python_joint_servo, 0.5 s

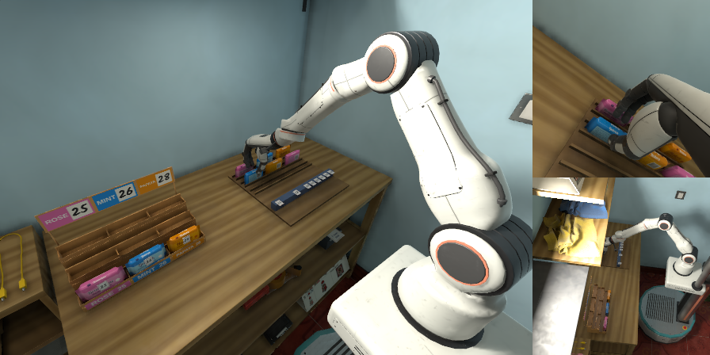R joints 7 41 96 -72 -12 69, 802 -22 906, 17 2 -98, 98 13 17, 35, tips 21 38 177, 34 94 178, 9 95 179, -14 57 94, -31 55 84. Torso joints 578. Base. Camera 56 459 1493, 65 -48 -59, -57 -82 4
arm.servo_j([0.116, 0.713, 1.667, -1.263, -0.212, 1.197])
arm.gripper.move(0.035)
arm.move_thumb(0.021, 0.038, 0.177)
arm.move_index(0.034, 0.094, 0.178)
arm.move_middle(0.009, 0.095, 0.179)
arm.move_ring(-0.014, 0.057, 0.094)
arm.move_little(-0.031, 0.055, 0.084)
torso.move(0.578)
base.move(0.000, 0.000, 0.000)

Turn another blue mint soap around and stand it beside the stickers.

arm.servo_j([0.111, 0.764, 1.632, -1.327, -0.198, 1.249])
arm.gripper.move(0.013)
arm.move_thumb(0.021, 0.049, 0.176)
arm.move_index(0.034, 0.081, 0.178)
arm.move_middle(0.009, 0.082, 0.178)
arm.move_ring(-0.015, 0.057, 0.094)
arm.move_little(-0.030, 0.056, 0.084)
